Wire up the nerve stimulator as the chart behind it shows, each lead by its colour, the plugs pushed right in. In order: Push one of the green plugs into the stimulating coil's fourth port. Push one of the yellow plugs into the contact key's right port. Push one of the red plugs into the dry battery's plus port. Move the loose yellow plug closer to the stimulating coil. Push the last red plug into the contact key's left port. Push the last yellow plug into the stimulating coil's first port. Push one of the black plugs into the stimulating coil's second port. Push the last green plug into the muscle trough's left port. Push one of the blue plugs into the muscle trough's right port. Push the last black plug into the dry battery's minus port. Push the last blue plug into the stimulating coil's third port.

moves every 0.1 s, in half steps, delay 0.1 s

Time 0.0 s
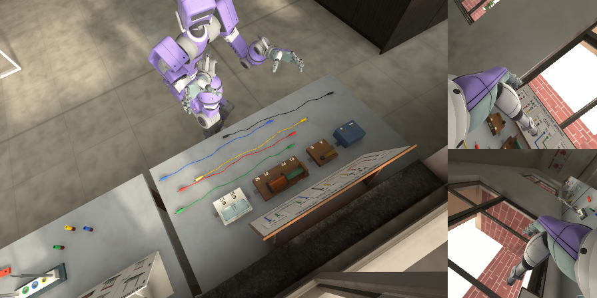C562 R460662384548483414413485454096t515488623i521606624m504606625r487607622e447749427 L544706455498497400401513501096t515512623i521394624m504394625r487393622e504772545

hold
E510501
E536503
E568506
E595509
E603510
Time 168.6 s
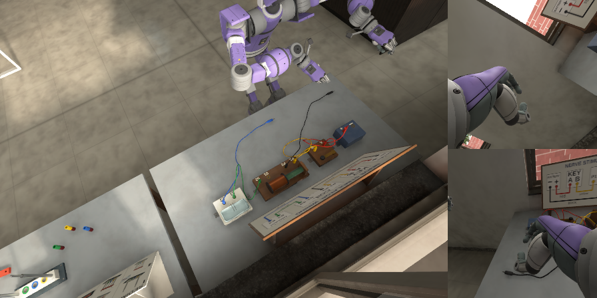C562 R597742471563574524536500407013t517527607i517567608m506543574r490540566e492704446 L668728486559577475474547584013t517473606i517432608m506457574r490460566e649701593

B500504500
hold
hold
hold
hold
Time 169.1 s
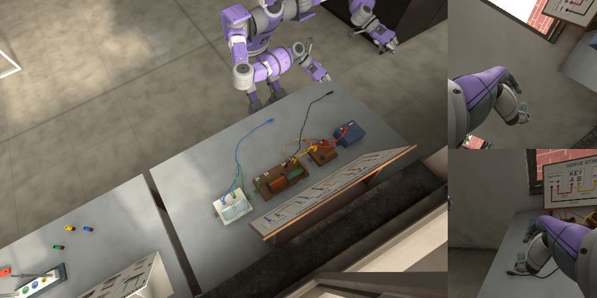C562 R599742472563574524536500407013t517527607i517567608m506543574r490540566e494704447 L670728487559577475474547584013t517473606i517432608m506457574r490460566e651701594

hold
R501518498
R501538498500498500500
R504570497500496500500
R506592497500494500500e500556504
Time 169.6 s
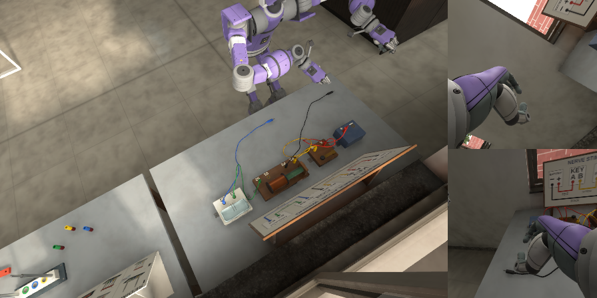C562 R599747472562574525537500407013t517527607i517567608m506543574r490540566e494706447 L670728487559577475474547584013t517473606i517432608m506457574r490460566e651701594

R511606501500494500500e505564507
R513604505500494500500e511562510
R512584506
R509554505500496500500
R505528503
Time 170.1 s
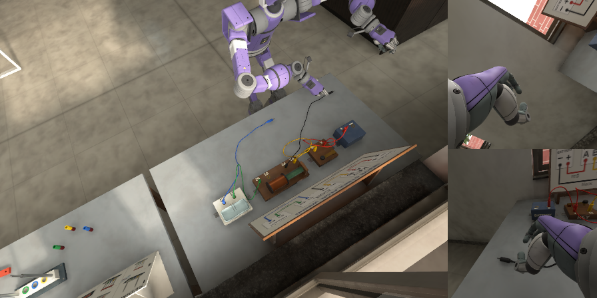C562 R602771472561574528541500409013t517527607i517567608m506543574r490540566e495721449 L670728486559577475474547584013t517473606i517432608m506457574r490460566e651701594

hold
hold
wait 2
R512510506497502505500
R529524513494502512500
R551542524492502520500e587502514
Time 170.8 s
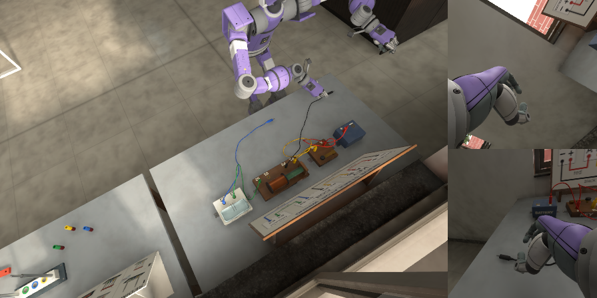C562 R603774473560575528542500409013t517527607i517567608m506543574r490540566e497724449 L670727486559577475474547584013t517473606i517432608m506457574r490460566e651701594

R559552529491502522500e601504523
R553552528492502520500e590510527
R537546519494500512500e559516524
R520534508497500505500
R509524505t500503500i500497500
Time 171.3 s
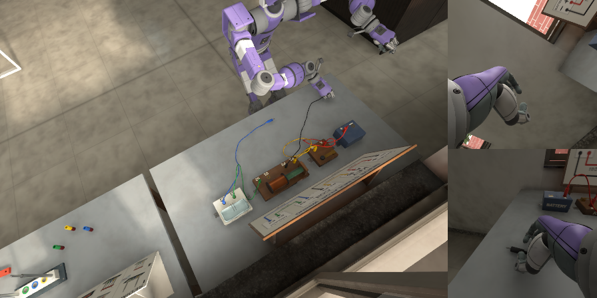C562 R614786479548585522541500409013t517527607i517567608m506543574r490540566e518726455 L670728487559577475474547584013t517473606i517432608m506457574r490460566e651701593

R504516502t500505500i500495500
R502508501i500495500
R500504500i501495500
Ri501495500
Rt500502500i501495500
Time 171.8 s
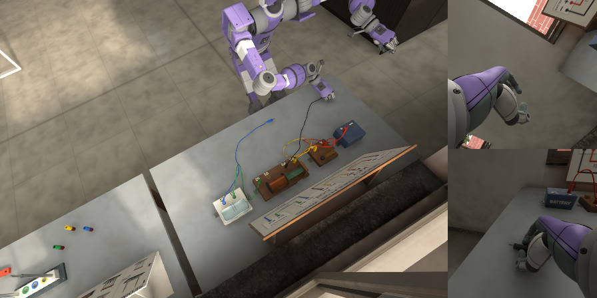C562 R616789479547586521541500409006t518532607i518562608m506543574r490540566e519729456 L670727487559577475474547584013t517473606i517432608m506457574r490460566e651701594

Rt500503500i500495500
Rt500503500i500495500
Rt500501499i500498499
R500498500t500504497i501495496m500500498r500500498
R500490500t501508495i502492494m500500497r500500497
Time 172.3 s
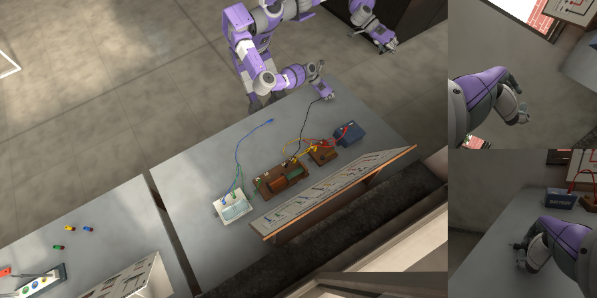C562 R616789479547586521541500409002t518533607i518557609m506543574r490540566e519729456 L670728487559577475474547584013t517473606i517432608m506457574r490460566e651701594

R500470500t500507496i501494496m500500497r500500497
R498456499t500503499i500497499m500500497r500500497e500472491
R498454499t500501499m500500497r500500497e502468492
R500462500m500500497r500500497
R500478500m500500497r500500497
